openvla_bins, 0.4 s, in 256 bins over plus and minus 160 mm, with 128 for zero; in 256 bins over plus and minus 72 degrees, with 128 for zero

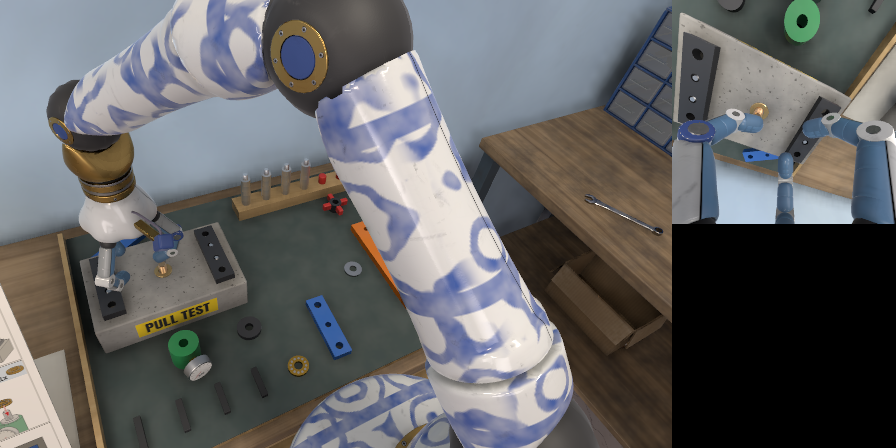R -292 58 671, -11 69 72, -91 21 -35, 46, tips 0 -34 136, 25 16 132, -25 16 132. Base. Camera 1453, 11 -68 -73

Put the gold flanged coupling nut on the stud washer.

198 108 147 126 142 142 87 128 129 127 129 128 129 127 128 129 128 128 128
